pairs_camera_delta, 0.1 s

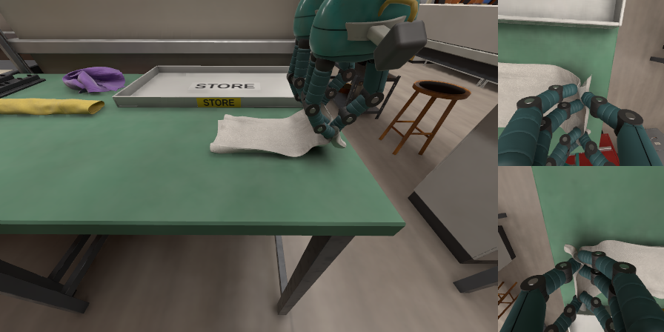R 117 -61 255, 10 64 76, -100 6 7, 0, tips 0 -9 146, 12 4 146, -12 3 147. L 119 -116 313, 11 76 64, 99 -6 -9, 0, tips 0 9 145, 12 -13 146, -12 -3 146. Base. Head 0 43. Camera 184, 0 -73 -68

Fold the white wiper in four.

R: position x=+0 y=+1 z=+0 rotation rx=-0.1 ry=+0.0 rz=+0.0 thumb thumb_x=+0 thumb_y=+17 thumb_z=-8 index index_x=+0 index_y=-10 index_z=-5 middle middle_x=+0 middle_y=-14 middle_z=-7 | L: position x=+0 y=+1 z=+1 rotation rx=-0.1 ry=+0.0 rz=+0.0 grip=+1 thumb thumb_x=+0 thumb_y=-14 thumb_z=-7 index index_x=+0 index_y=+12 index_z=-5 middle middle_x=+0 middle_y=+10 middle_z=-5 | base forward=+0 left=+0 turn_left=+0.0
